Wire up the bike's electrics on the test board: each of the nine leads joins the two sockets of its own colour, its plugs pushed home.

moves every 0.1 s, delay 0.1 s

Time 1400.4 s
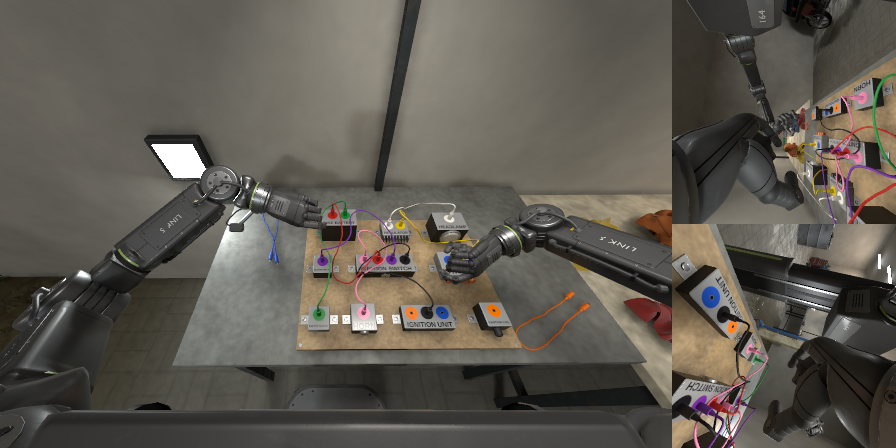C551 R561615317422550538456500410031t513509591i513569592m505536562r492534555l482533550e625563257 L489600333557577528427533559023t513485591i513436592m506464562r492466555l482467550e398587284 E500550

L469513521455486528500e504440534
L457505527457480529500e503439527
L447495531461474529500e503436522
L441485532465470527500e502437515
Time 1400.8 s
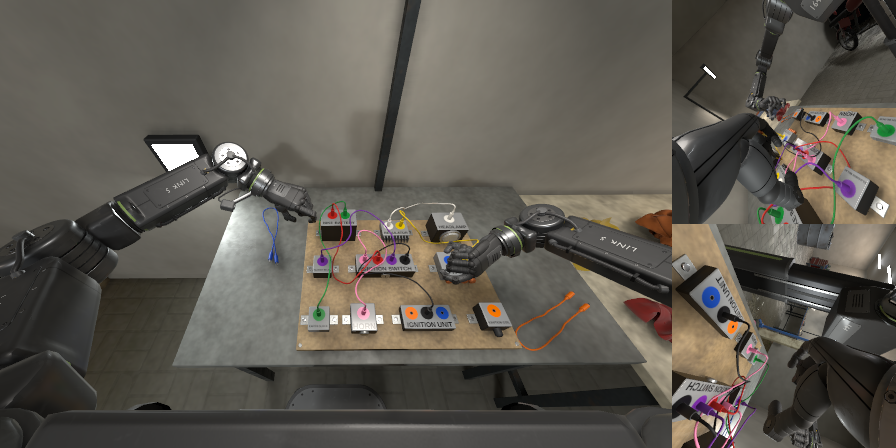C551 R561615316422550538456500410031t513509591i513569592m505536562r492534555l482533550e625563257 L476604340528596491408529526023t513485591i513436592m506464562r492466555l482467550e399567293 E500550

Re500501500 L439477531471468524500e501442508
Re499501501 L442472528477469520500e501450503
L449471523483473516500e501460501
Re499498503 L460475517488479512500e502469499
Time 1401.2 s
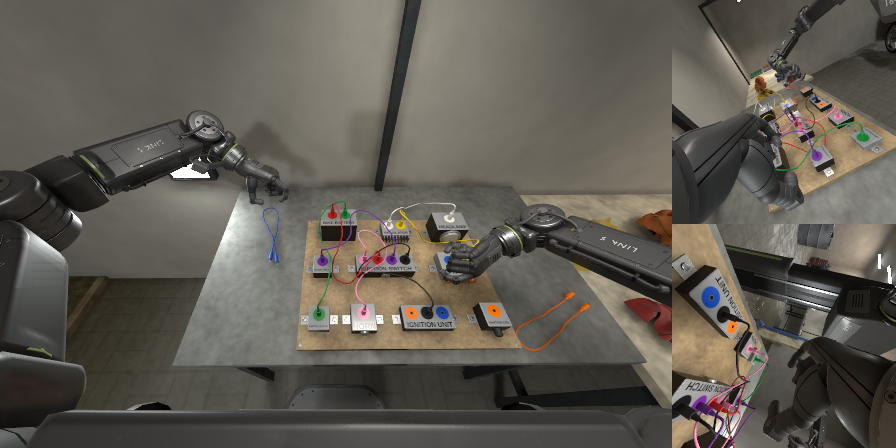C551 R561615316422550538456500410031t513509591i513569592m505536562r492534555l482533550e625563256 L457596349512594468401508486023t513485591i513436592m506464562r492466555l482467550e399550295 E500550

L473483510493486508500e502479500
L486490505
hold
hold
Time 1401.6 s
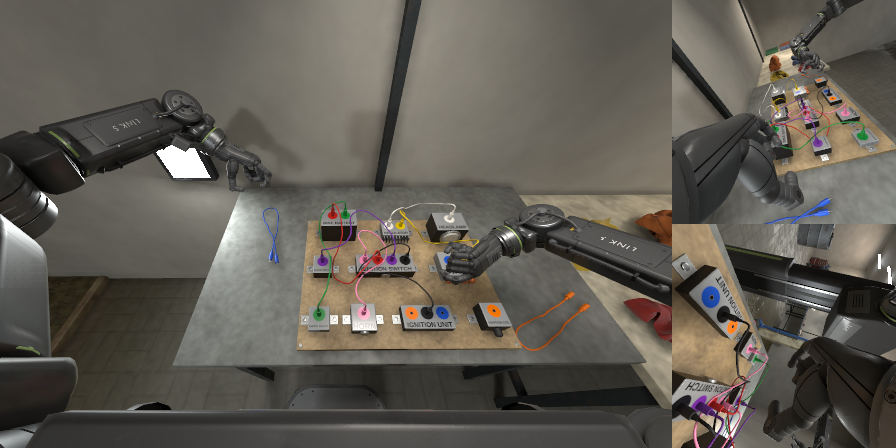C551 R561615316422550538456500410031t513509591i513569592m505536562r492534555l482533550e625562257 L450592352510593464404500474023t513485591i513436592m506464562r492466555l482467550e399545294 E500550

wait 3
L500500498
hold
L500500498
L500500498
hold
hold
L500508498t500503500i500497500
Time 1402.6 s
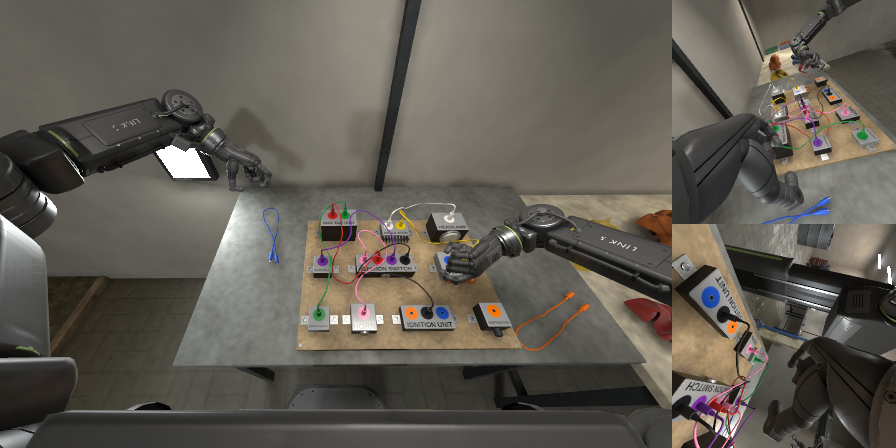C551 R561615316422550538456500410031t513509591i513569592m505536562r492534555l482533550e625562257 L450592352510593464403500474023t513485591i513436592m506464562r492466555l482467550e399545294 E500550

L500519498t499508503i499491503
L499533498t499512509i499486510
L499543499t500514512i500486513
L499554499t502511510
